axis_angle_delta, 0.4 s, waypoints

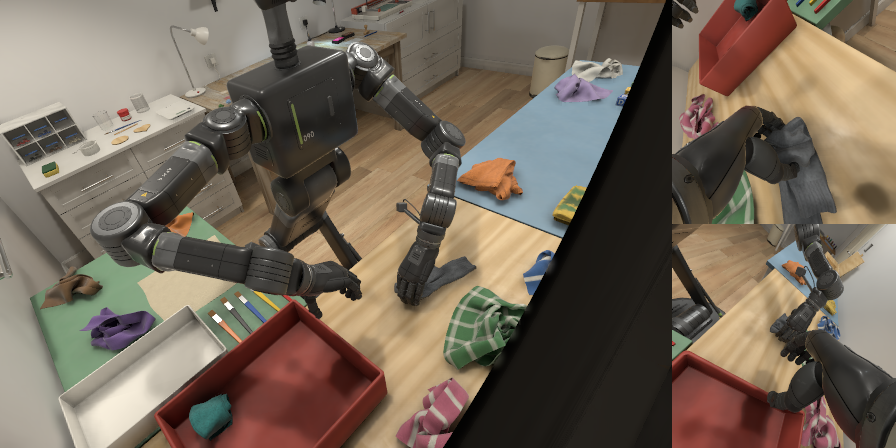R 388 -296 980, 1 0 -100, 0 100 0, 60, tips 15 9 124, 21 84 125, 4 84 125, -13 85 122, -28 87 109. L 410 -51 822, 1 16 -99, 4 99 16, 60, tips 15 -16 125, 21 -89 127, 4 -93 125, -13 -92 122, -28 -93 108. Base. Camera 843 -561 1619, -63 44 -64, 68 72 -17

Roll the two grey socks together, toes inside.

right position: 0.0 0.0 0.0; gripper: 6.0; thumb: 0.0 0.0 0.0; index: 0.0 0.1 0.0; middle: 0.0 0.0 0.0; ring: 0.0 0.0 0.0; little: 0.0 0.0 0.0
left position: 0.0 0.0 -0.2; gripper: 3.9; thumb: 0.0 -1.1 -0.1; index: 0.0 1.2 -0.2; middle: 0.0 1.2 0.0; ring: 0.0 1.2 0.0; little: 0.0 1.0 0.1
base: 0.0 0.0 0.0
